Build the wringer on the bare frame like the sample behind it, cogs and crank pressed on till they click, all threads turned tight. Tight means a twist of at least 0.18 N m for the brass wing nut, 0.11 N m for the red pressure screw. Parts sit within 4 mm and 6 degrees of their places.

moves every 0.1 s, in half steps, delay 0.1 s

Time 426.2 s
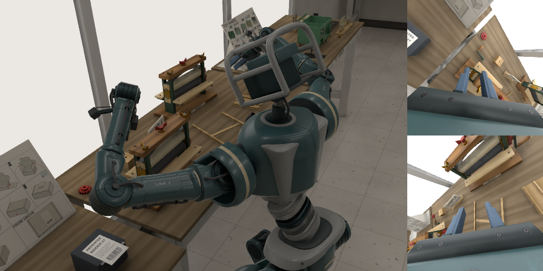C531 R524684694429569516559545567046e608678635 L424676530470590532498466594025e436659445

B498495514
B497493521
B496490528
B495488534
B495486540
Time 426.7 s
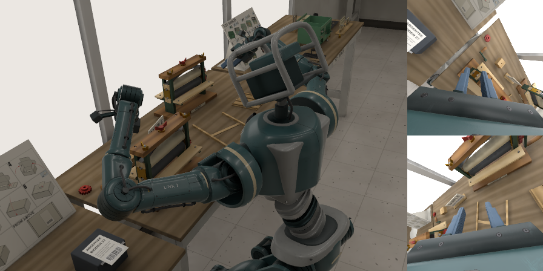C531 R514684693428569511554545572046e602678641 L427676522468590530491466593025e447659436

B495484545
B494482551
B493481557
B492479562
B492477566
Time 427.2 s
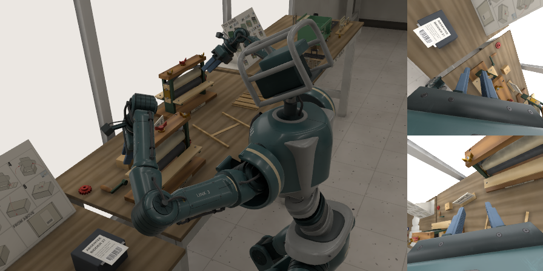C531 R489684687428569497539545581046e584678653 L436676502463590523474466590025e474659422

B492476569
B492475572
R498500500 B491473577
B491472578
B491472580
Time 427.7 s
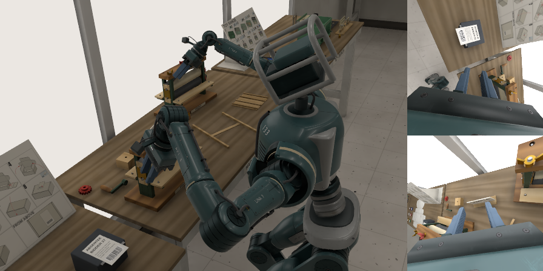C531 R460684672431569479518545588046e562678662 L454676480458590514452465581025e506659412

B491472581
B490471584
B490470584
B491470583
B491471581
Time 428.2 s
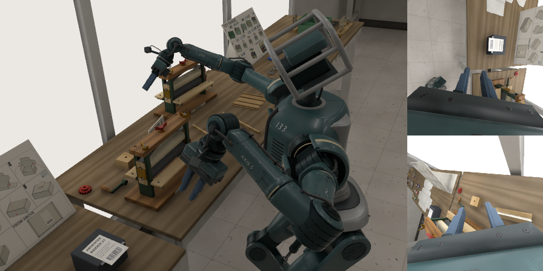C531 R426684640442569456487545588046e522678666 L487676458456590499427465559025e564659413

B491472581
B491473580
B491473577
B491474573
B492475572
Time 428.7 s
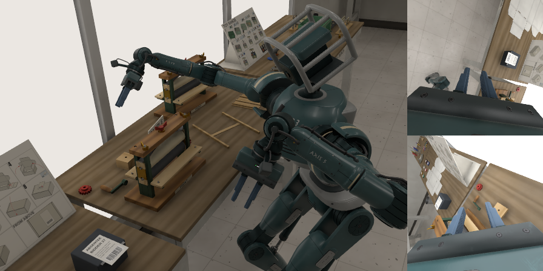C531 R407684605458569441461545580046e492678659 L519676449458590486413465535025e606659429

B492476568
B492478563
B493480558
B494482553
B494483548
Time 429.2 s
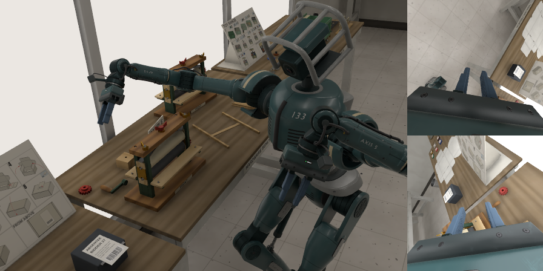C531 R400684573473569433442545568046e470678646 L547676450463590476407465513025e635659450

B495485542
B495487537
B496490531
B497492524
B498494517
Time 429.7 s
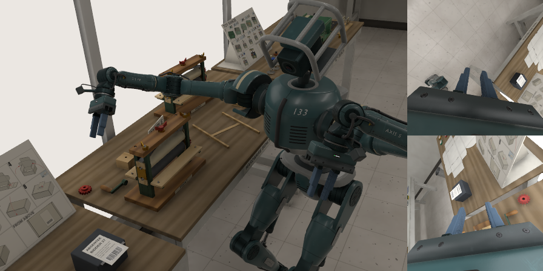C531 R400684554483569429433545559046e459678637 L563676453467590471406466499025e649659465

B498496510
hold
hold
hold
hold
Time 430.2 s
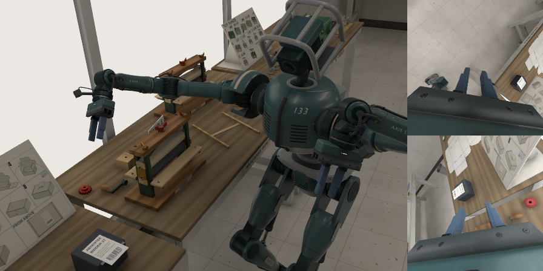C531 R400684551485569429432545558046e458678636 L566676454468590470406466497025e651659467

hold
R483500511502498509500
R462500525506496520500
R439500539510494533500
R421504549512492543500
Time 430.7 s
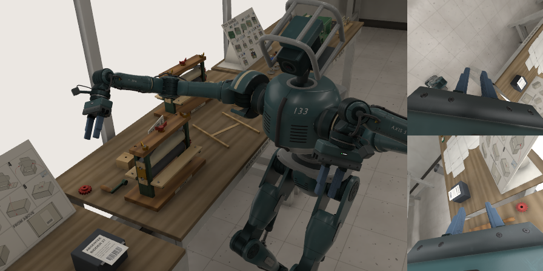C531 R393684556478569431424532557046e458678636 L566676454468590470406466497025e651659467

R411524555513490548500
R414550554513490546500
R441584537510494533500
R472608519505498517500
R490622508
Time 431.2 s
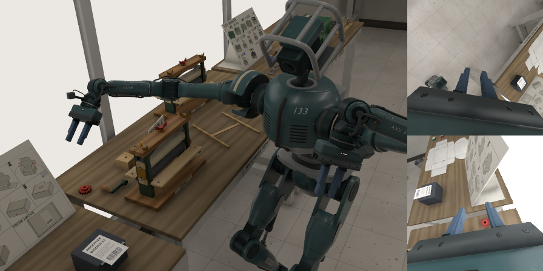C531 R375701567460565436415500553046e459683640 L566676454468590470406466497025e651659467

R498626502
R500626500
R500618500
R500596500
R500566500
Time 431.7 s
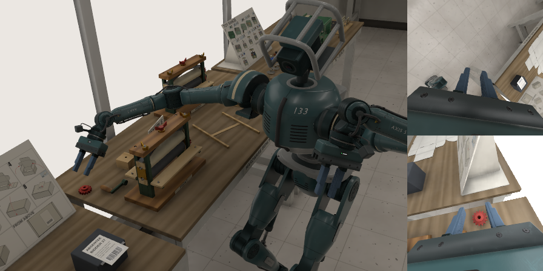C531 R375731567460565436415499552046e461692641 L566676454468590470406466497025e651659467

R502538500
R500520500
hold
hold
hold
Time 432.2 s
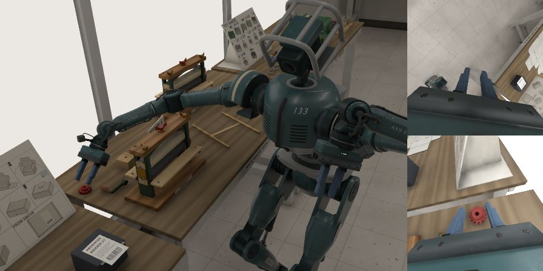C531 R375739567460565435415499552046e461696640 L566676454468590470406466497025e651659467

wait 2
R502512500
R502524500
R500528500
R500524500
R500516500
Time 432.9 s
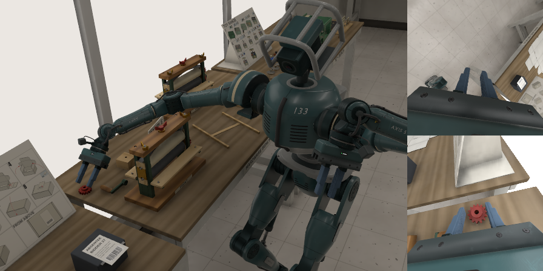C531 R375744567460565435415500552046e462698639 L566676454468590470406466497025e651659467

R500508502502500502460
R500502502502500502460
R500502500500500500460
R500500500500500500465
R500500500
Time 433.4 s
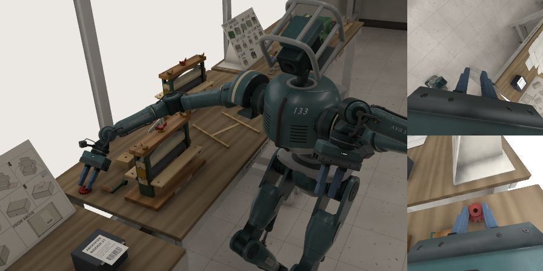C531 R375745567459565436415499552026e462698639 L566676454468590470406466497025e651659467

hold
R500498500
R500482500
R500466500
R500462500
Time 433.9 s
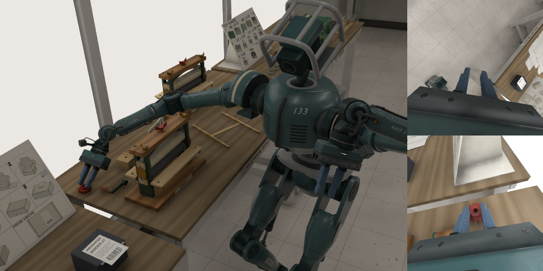C531 R375742567459565436415498552026e462697640 L566676454468590470406466497025e651659467

R500462500
R500458500
R500442500
R500416498
R500396498
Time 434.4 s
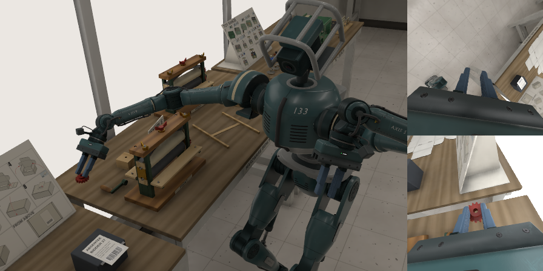C531 R375729567459565436415498552026e461693641 L566676454468590470406466497025e651659467

R500386500
R500380500e491460492
R502380498e491460486
R502380498e486458477
R507384495499500496500
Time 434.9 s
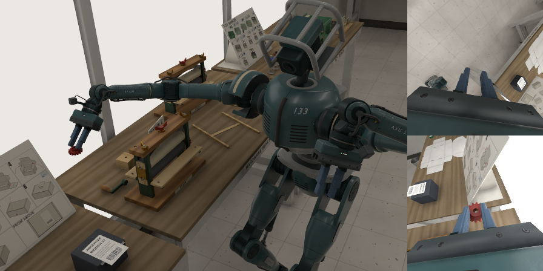C531 R375694567459565436415498553026e459681639 L566676454468590470406466497025e651659467

R518392491496504489500
R549422481491512474500
R579454471486520456500
R601480463485526442500
R615496458486530436500
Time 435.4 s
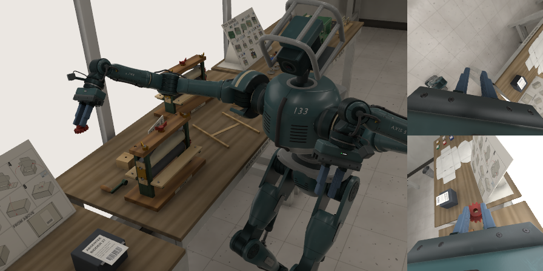C531 R388676562468569435425524562026e458675636 L566676454468590470406466497025e651659467

R615504458488532436500
R610504461490532437500
R595504466495526446500
R577504471497520454500
R555502479499516467500
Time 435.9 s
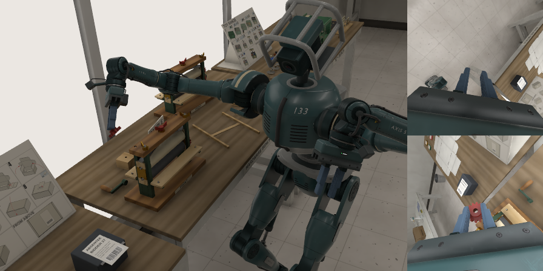C531 R418676551491575434471561574026e459675639 L566676454468590470406466497025e651659467

R535500487500510480500
R520500494500504488500
R509500496499502494500
R502500498
hold
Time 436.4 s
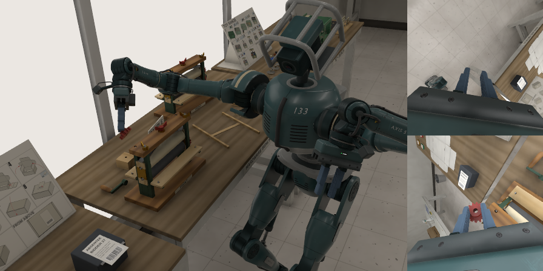C531 R423676549496576435482564575026e459675638 L566676454468590470406466497025e651659467

R500500500
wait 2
B501501496
B502503489
B504506481
B505508474
B507510466
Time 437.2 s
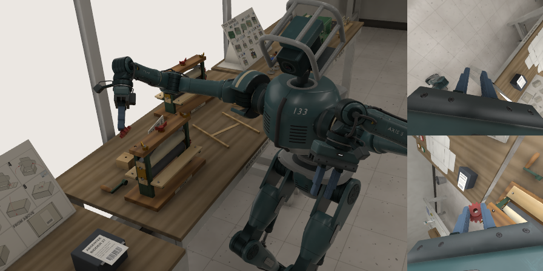C531 R423676553494576435484564575026e461675641 L562676453467590471406466500025e648659464

B509511459
B510513453
B511515447
B512517441
B514518436
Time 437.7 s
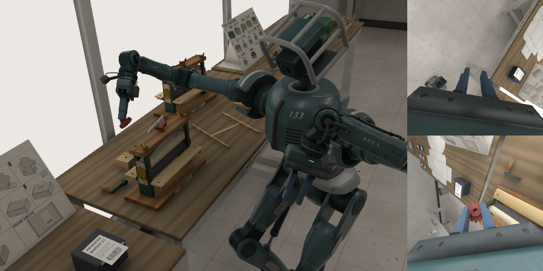C531 R421676573482576437499564577026e477675654 L539676449462590477408466517025e622659442

B515519431
B516520427
B516521425
B516522422
B517522419
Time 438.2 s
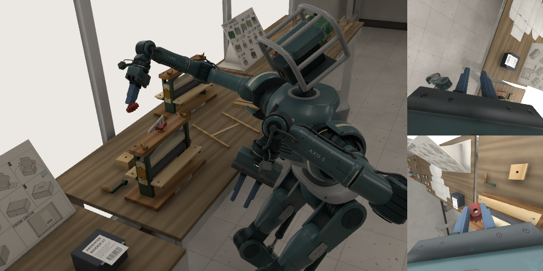C531 R425676603465575444520564574026e502675666 L505676452458590489416466542025e582659422

B518523418
B518523418
B518523417
B518522420
B517522421
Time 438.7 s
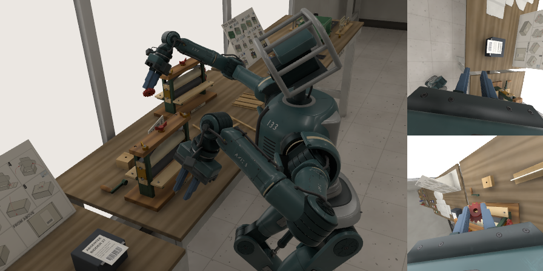C531 R440676635450575458542564565026e533675671 L469676466456590502433466566025e533659413

B516521424
B516520427
B515519430
B514518436
B513517440
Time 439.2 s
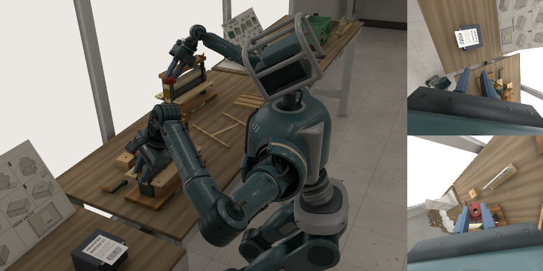C531 R461676658440576474558564550026e559675667 L442676488459590514454466582025e490659419

B511515446
B510513452
B508512459
B507510466
B505508474
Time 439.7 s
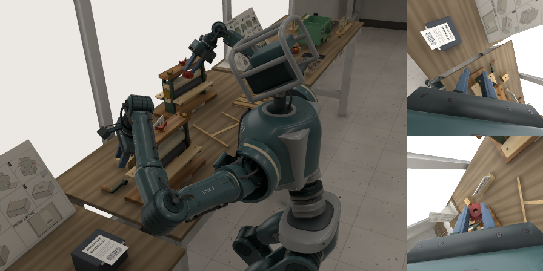C531 R479676670436576485567564539026e576675661 L428676506462590522470466589025e464659429

B504505480
B502503488
hold
hold
hold
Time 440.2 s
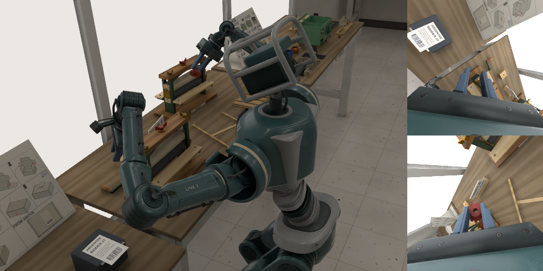C531 R484676672435576489568564535026e579675659 L425676511463590524475466590025e458659432

hold
hold
R500494500 L500494500
R500482500e500482500 L500482500e500482500
R500466500e500464500 L500466500e500464500
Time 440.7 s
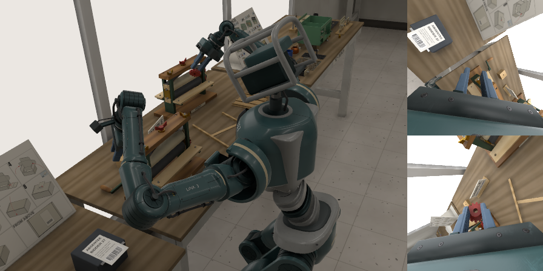C531 R484675672436576489569564535026e579674659 L425674511463590524474466590025e458657432

R500452500e500454500 L500454500e500456500
R500450500e496456501 L500450500e500456502
R500454500e496460499 L500454500e500458502
R502464500e500464500 L500464500e500464500
R502466500e502466500 L500468500e500466500
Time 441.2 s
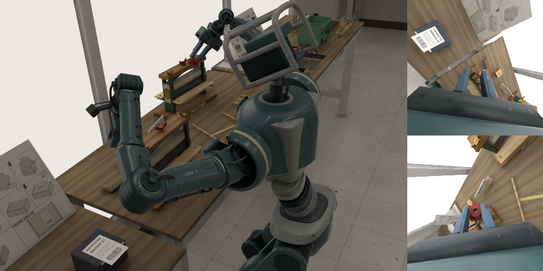C531 R484662672435576489569564535026e578662659 L425662511463590524475466590025e458645432

R500466500e502466500 L500468500e500466498
R500476500e506466499 L500476498e501468496
L500490498
hold
R498500500
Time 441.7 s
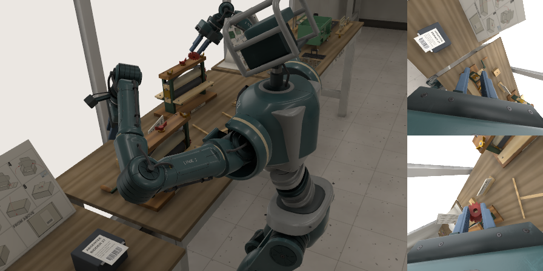C531 R484658672436576489569564535026e579656659 L425657511463590524474466590025e458640431

L500498502
hold
R501504496498502500500
R500520482491506496500
R497538465483510494500
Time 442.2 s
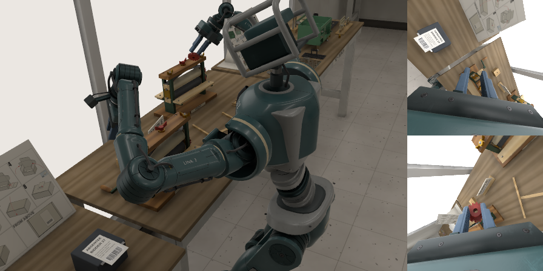C531 R484659670436576488570564532026e580657659 L425657511463590524475466590025e458640432

R493560443473516490500
R492576431464520489500
R492586421460522486500
R492590419460524484500
R492592417461524482500
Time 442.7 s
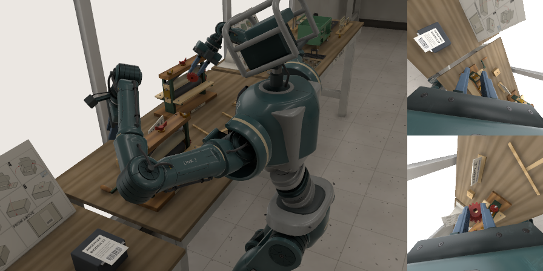C531 R481680651441577475580560497026e584663658 L425657511463590524475466590025e458640432

R492590417459524481500
R490588418461524480500
R492586421464522478500
R491584423466522477500
R494574431469520480500
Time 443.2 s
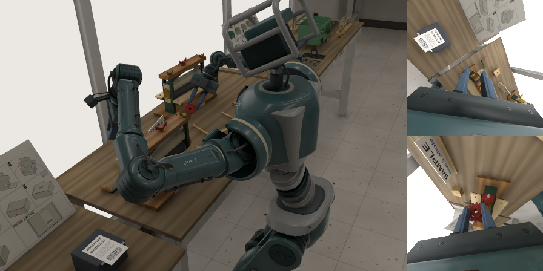C531 R479704629449576460585536461026e582670658 L425657511463590524475466590025e458640432

R496556448477516483500
R497538467486510489500
R497520483493504494500
R500508492496502497500
hold
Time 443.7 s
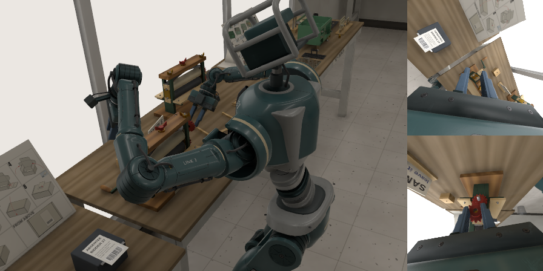C531 R478714620452575454583522450026e579674658 L425657511463590524475466590025e458640432

hold
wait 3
R496500497493500493500e483492503 L502516511499492494500
R495500493489498483500 L505534524498484487500
R494500491486498479500 L506556540498474479500
R495500487488500479500 L510574553500464471500
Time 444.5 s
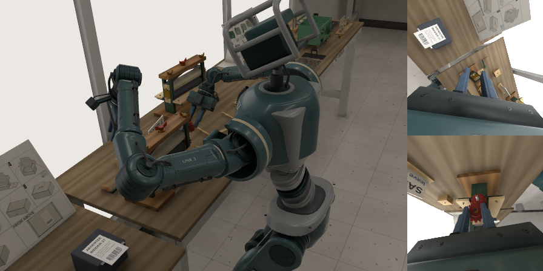C531 R478714619459576450585513449026e573673658 L426662515467592520465468588025e455638436

R495498487493500486500 L512588562497456467500e463474564
R493500486 L513594568493452466500
R491500484 L515594568492452468500
R489500483 L514588564491454472500
R491498486 L510568551492462478500
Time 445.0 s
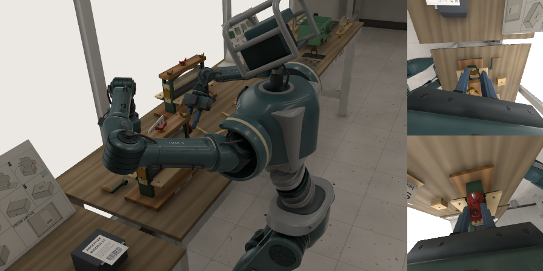C531 R476714615465577446586503449026e568674658 L429687532492600505424490565025e444634458

R492498488 L508552538493472484500
L509538526496484491500e489500536
R498498498498500500500 L509526518
L506514511
L505510507
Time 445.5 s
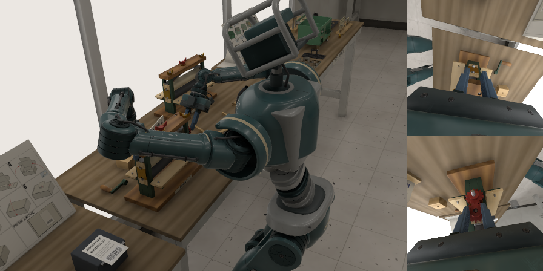C531 R474714613465577446586502449026e567674658 L432699541502600499414502550025e440635467

hold
hold
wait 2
R497498495 L501500504
R494498489 L505500507
R491498486 L505500507
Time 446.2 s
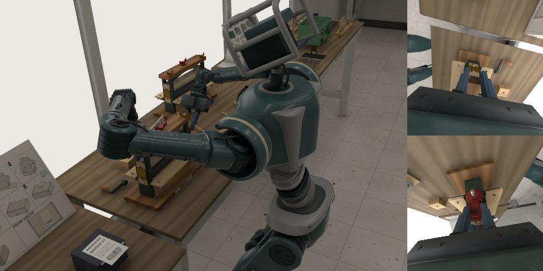C531 R474714613465577446586502449026e566674657 L432699542501600500414501551025e440635469

R491498484 L505500505
R489498482 L505500507
R486498477 L506500509
hold
hold
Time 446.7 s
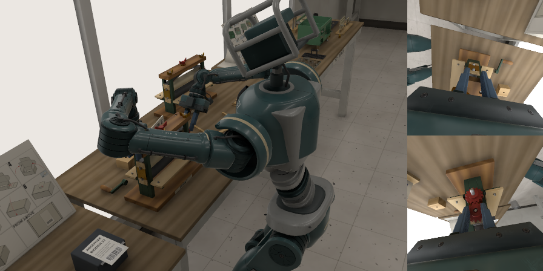C531 R473714611466578447586502449026e564674657 L433699543501600498414501550025e440635469

hold
R488498477 L506500511
R487498475 L508500512
R485498472
R484498470 L509500514
R482498468
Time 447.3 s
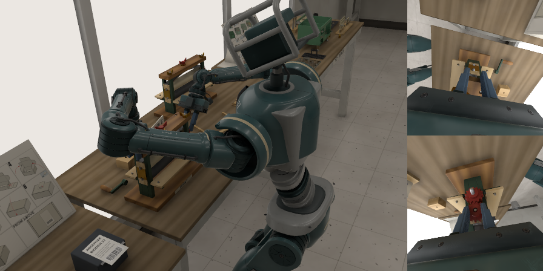C531 R473714611467578448586502448026e564674657 L433699543501600498414501550025e440635470

R481498465 L509500516
L509500516505500497500
hold
hold
R485498472 L508500512
R488498477 L504500509
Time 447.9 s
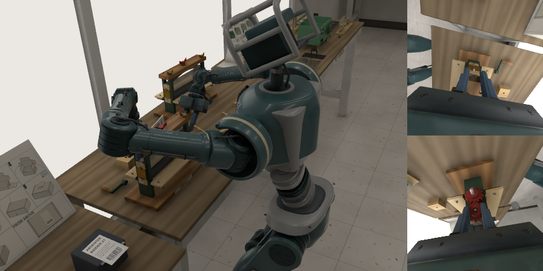C531 R473714611467579448586502448026e564674657 L433699543501600498414502550025e440635470

R491498484 L503500505
R494498489 L500500500
R499498496 L498500498
R502498500 L495500493
R505498507 L494500489
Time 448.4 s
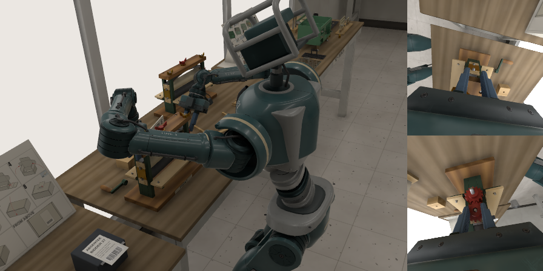C531 R473714611465577446586502449026e565674657 L432699542502600500414502550025e440635468

R508498512 L496500491
R506498511 L497500495
hold
hold
hold
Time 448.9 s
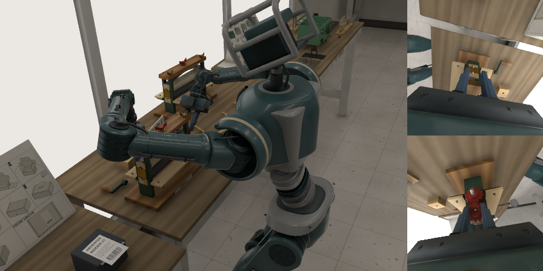C531 R474714612465576445586503449026e566674657 L432699541502600500414502550025e440636467

hold
L502500500
hold
L502498502
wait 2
L502500500
L500498498
R500498500 L498490487502508502500
R497498493 L497480473503518507500
R495498493 L493468456504530509500
R497498493500500500514 L488456438505540513500
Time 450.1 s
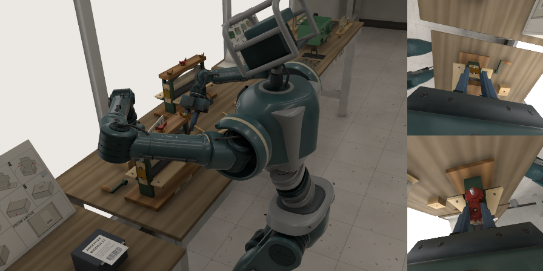C531 R473714612465576446586502449026e565674657 L431696537499600501419498558025e442636460

L487444424505550517500e538502412
R500498500 L486438418502554519500
R509492514 L487444424503552517500
R518484530 L489454434501544515500
R528474544 L493464454500532512500
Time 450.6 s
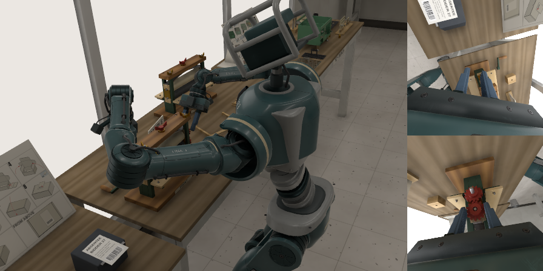C531 R474713613465576445586503449040e568673658 L427681517486598510455484588025e453640438

R531468549 L496476471498522510500
R526470542 L497488483499512506500
R518478530502498500500 L498494491500504502500
R514484523505492505500 L499498496500502500500
R516490522510484510500
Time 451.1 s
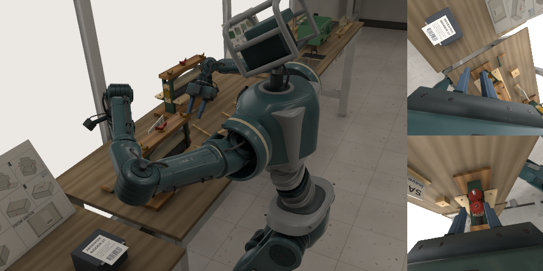C531 R481705624465577446586504450040e575670658 L427677510481597513469482593025e456643433

R523490527517472516500
R532486535522460521500 L500500502
R539480547527450528500
R548476557534440535500
R551474561536434536500
